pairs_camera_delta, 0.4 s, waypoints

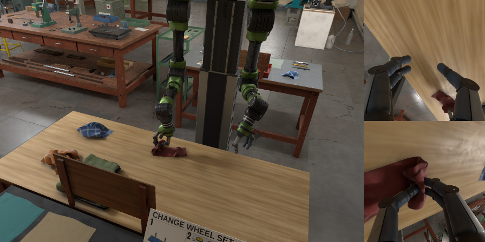R -139 131 1636, -46 69 56, -85 -53 -4, 4, tips 0 -16 144, 12 4 147, -12 5 147. L 300 137 1421, -3 85 53, -78 31 -54, 52, tips 0 35 145, 12 -34 146, -12 -35 146. Base. Camera 1832, 3 -85 -53

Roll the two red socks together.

R: position x=+11 y=+4 z=-1 rotation rx=+3.2 ry=-11.7 rz=+8.7 grip=-4 thumb thumb_x=+0 thumb_y=+27 thumb_z=-14 index index_x=+0 index_y=-24 index_z=-14 middle middle_x=+0 middle_y=-23 middle_z=-13 | L: position x=+0 y=+0 z=+0 grip=-1 thumb thumb_x=+0 thumb_y=+0 thumb_z=+0 index index_x=+0 index_y=+0 index_z=+0 middle middle_x=+0 middle_y=+0 middle_z=+0 | base forward=+0 left=+0 turn_left=+0.0
